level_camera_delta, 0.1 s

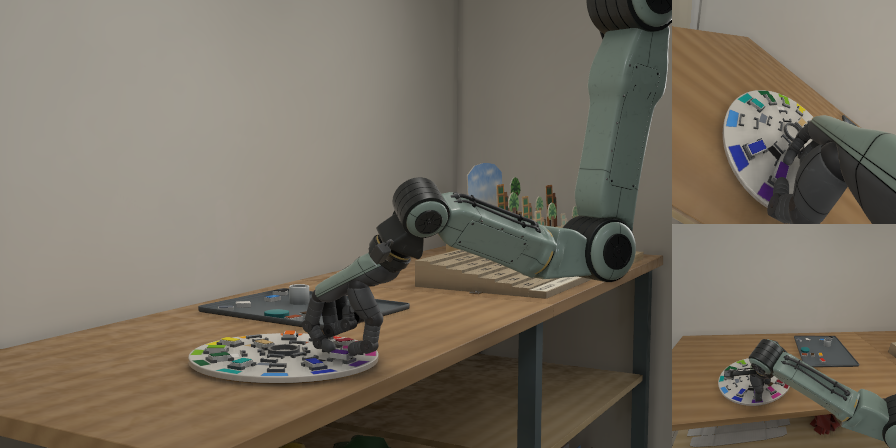R 9 341 1449, 0 100 0, -84 0 55, 13, tips 23 34 129, 24 77 131, 8 55 75, -13 51 67. Base. Camera 364, 0 10 100, 100 0 0

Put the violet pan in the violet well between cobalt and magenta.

R501504500500500500487t500505498i501495498m500500500r500500500 B500500500
